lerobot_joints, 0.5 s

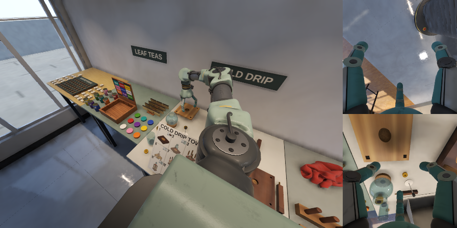R joints 86 78 -109 56 128 -95 -145, 337 -699 144, -15 2 -99, -86 49 14, 96, tips 0 -56 147, 48 28 147, -48 28 147. L joints 110 26 68 127 33 109 79, 95 538 374, 0 0 -100, 0 -100 0, 142, tips 0 82 147, 71 -41 147, -71 -41 147. Torso joints 417. Base. Head -57 43. Camera 69 -71 697, 40 -61 -69, -84 -55 0
{"right_j1.pos": 86.2, "right_j2.pos": 78.3, "right_j3.pos": -109.0, "right_j4.pos": 56.4, "right_j5.pos": 128.4, "right_j6.pos": -94.7, "right_j7.pos": -145.1, "right_grip.pos": 67, "right_thumb_x.pos": 0.0, "right_thumb_y.pos": -56.1, "right_thumb_z.pos": 146.8, "right_index_x.pos": 48.5, "right_index_y.pos": 28.1, "right_index_z.pos": 146.6, "right_middle_x.pos": -48.0, "right_middle_y.pos": 27.7, "right_middle_z.pos": 146.8, "left_j1.pos": 110.0, "left_j2.pos": 25.7, "left_j3.pos": 67.6, "left_j4.pos": 126.7, "left_j5.pos": 32.7, "left_j6.pos": 108.9, "left_j7.pos": 79.2, "left_grip.pos": 100, "left_thumb_x.pos": 0.0, "left_thumb_y.pos": 82.0, "left_thumb_z.pos": 146.6, "left_index_x.pos": 71.1, "left_index_y.pos": -41.1, "left_index_z.pos": 146.5, "left_middle_x.pos": -71.1, "left_middle_y.pos": -41.0, "left_middle_z.pos": 146.5, "t1.pos": 416.6, "forward.pos": 0.0, "left.pos": 0.0, "turn_left.pos": 0.0, "pan.pos": -56.8, "tilt.pos": 43.2}

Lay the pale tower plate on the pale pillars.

{"right_j1.pos": 69.0, "right_j2.pos": 78.5, "right_j3.pos": -108.5, "right_j4.pos": 49.7, "right_j5.pos": 131.8, "right_j6.pos": -65.3, "right_j7.pos": -151.9, "right_grip.pos": 68, "right_thumb_x.pos": 0.0, "right_thumb_y.pos": -56.3, "right_thumb_z.pos": 146.8, "right_index_x.pos": 48.7, "right_index_y.pos": 28.3, "right_index_z.pos": 146.6, "right_middle_x.pos": -48.0, "right_middle_y.pos": 28.3, "right_middle_z.pos": 146.5, "left_j1.pos": 109.9, "left_j2.pos": 25.6, "left_j3.pos": 67.7, "left_j4.pos": 126.6, "left_j5.pos": 32.8, "left_j6.pos": 108.9, "left_j7.pos": 79.2, "left_grip.pos": 100, "left_thumb_x.pos": 0.0, "left_thumb_y.pos": 82.0, "left_thumb_z.pos": 146.6, "left_index_x.pos": 71.1, "left_index_y.pos": -41.1, "left_index_z.pos": 146.5, "left_middle_x.pos": -71.1, "left_middle_y.pos": -41.0, "left_middle_z.pos": 146.5, "t1.pos": 416.7, "forward.pos": 0.1, "left.pos": 0.1, "turn_left.pos": 0.0, "pan.pos": -56.7, "tilt.pos": 43.2}
